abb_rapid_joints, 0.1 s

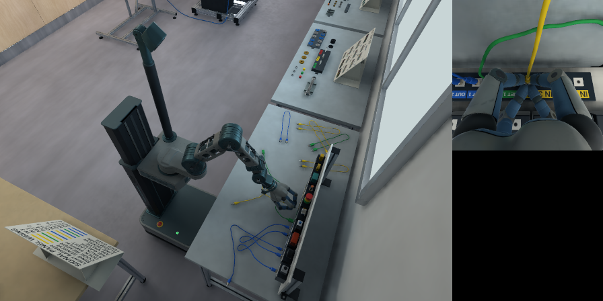R joints -1 -16 35 121 14 -25 -28, 750 78 73, 78 0 -63, 45 70 55, 8, tips 0 -18 155, 18 0 156, 0 9 152, -8 0 152. Torso joints 579. Base. Camera 706 -614 1385, -26 53 -81, 90 43 -1
MoveAbsJ [-0.6,-15.9,35.4,120.6,14.2,-25.0,-28.0], vmax, fine, tool0;
g_MoveTo 7.5;
Set_thumb [0.0,-17.9,155.1];
Set_index [17.6,0.0,155.9];
Set_middle [0.0,8.7,151.7];
Set_ring [-7.9,0.0,151.6];
Set_torso [578.5];
Set_base [0.0,0.0,0.0];

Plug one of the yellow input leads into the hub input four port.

MoveAbsJ [-0.8,-15.9,35.5,120.3,14.3,-24.9,-28.0], vmax, fine, tool0;
g_MoveTo 0.0;
Set_thumb [0.0,8.0,138.2];
Set_index [-21.3,-1.0,125.2];
Set_middle [0.0,-20.7,126.8];
Set_ring [21.4,0.0,126.5];
